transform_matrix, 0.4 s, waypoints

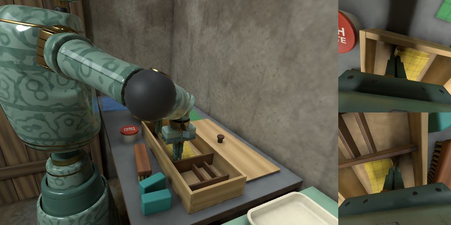R 385 -307 842, 0 0 -100, -100 1 0, 3. L 390 -99 842, 0 -1 -100, 100 -1 0, 3. Base. Camera 108 -826 1263, 38 84 -39, 91 -40 3
right matrix: -0.011 -1.000 -0.002 0.385 -1.000 0.011 -0.001 -0.307 0.001 0.002 -1.000 0.842; gripper: 0.003
left matrix: 0.008 1.000 -0.002 0.390 1.000 -0.008 -0.010 -0.099 -0.010 -0.001 -1.000 0.842; gripper: 0.003
base: 0.000 0.000 0.000

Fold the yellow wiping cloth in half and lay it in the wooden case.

right matrix: -0.011 -1.000 -0.003 0.378 -1.000 0.011 -0.002 -0.308 0.002 0.003 -1.000 0.832; gripper: 0.005
left matrix: 0.009 1.000 -0.002 0.383 1.000 -0.009 -0.009 -0.099 -0.009 -0.002 -1.000 0.833; gripper: 0.005
